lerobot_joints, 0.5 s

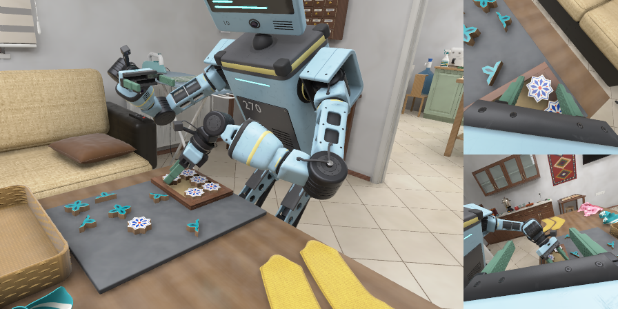R joints 77 29 -22 103 -63 71 -41, 506 -79 283, -8 99 -7, 100 7 -6, 110. L joints 81 34 -59 118 -136 73 27, 530 57 44, 47 -43 -77, -68 -74 0, 65. Torso joints 329. Base. Camera 975 820 442, -62 -70 -35, -76 65 6
{"right_j1.pos": 77.3, "right_j2.pos": 29.2, "right_j3.pos": -21.9, "right_j4.pos": 102.9, "right_j5.pos": -63.1, "right_j6.pos": 70.7, "right_j7.pos": -40.7, "right_grip.pos": 100, "left_j1.pos": 81.1, "left_j2.pos": 33.8, "left_j3.pos": -59.2, "left_j4.pos": 117.7, "left_j5.pos": -136.3, "left_j6.pos": 73.0, "left_j7.pos": 27.0, "left_grip.pos": 59, "t1.pos": 328.7, "forward.pos": 0.0, "left.pos": 0.0, "turn_left.pos": 0.0}

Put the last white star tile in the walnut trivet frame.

{"right_j1.pos": 77.4, "right_j2.pos": 29.2, "right_j3.pos": -21.9, "right_j4.pos": 102.9, "right_j5.pos": -63.2, "right_j6.pos": 70.7, "right_j7.pos": -40.7, "right_grip.pos": 100, "left_j1.pos": 83.1, "left_j2.pos": 34.6, "left_j3.pos": -57.6, "left_j4.pos": 117.0, "left_j5.pos": -132.9, "left_j6.pos": 73.7, "left_j7.pos": 25.3, "left_grip.pos": 59, "t1.pos": 328.7, "forward.pos": 0.0, "left.pos": 0.0, "turn_left.pos": 0.0}
